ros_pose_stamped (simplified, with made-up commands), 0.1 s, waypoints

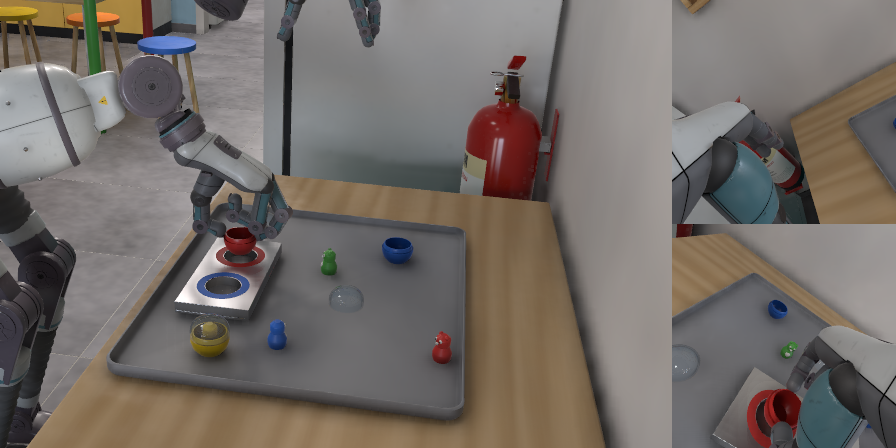R 562 -358 812, 0 0 -100, 100 -9 0, 24, tips 24 27 134, 25 88 135, 9 55 78. L 661 -34 1048, 0 0 -100, -100 0 0, 119, tips 21 14 152, 30 -130 154, 6 -130 154. Camera 719 -1364 1324, -2 90 -43, 100 4 5
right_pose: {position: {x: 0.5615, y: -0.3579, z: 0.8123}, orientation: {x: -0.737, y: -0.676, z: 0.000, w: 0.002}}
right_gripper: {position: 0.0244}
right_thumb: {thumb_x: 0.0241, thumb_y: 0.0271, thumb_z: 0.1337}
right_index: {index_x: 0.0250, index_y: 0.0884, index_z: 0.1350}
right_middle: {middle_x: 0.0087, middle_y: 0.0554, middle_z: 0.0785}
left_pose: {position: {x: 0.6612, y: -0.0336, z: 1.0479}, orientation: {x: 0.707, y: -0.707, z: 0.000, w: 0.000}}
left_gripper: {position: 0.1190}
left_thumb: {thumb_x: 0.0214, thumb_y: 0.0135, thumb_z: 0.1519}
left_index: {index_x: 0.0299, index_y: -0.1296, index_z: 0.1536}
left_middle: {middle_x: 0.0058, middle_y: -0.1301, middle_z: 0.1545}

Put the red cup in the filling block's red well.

right_pose: {position: {x: 0.5615, y: -0.3581, z: 0.7939}, orientation: {x: -0.735, y: -0.679, z: -0.001, w: 0.002}}
right_gripper: {position: 0.0091}
right_thumb: {thumb_x: 0.0242, thumb_y: 0.0327, thumb_z: 0.1315}
right_index: {index_x: 0.0259, index_y: 0.0826, index_z: 0.1332}
right_middle: {middle_x: 0.0087, middle_y: 0.0555, middle_z: 0.0784}
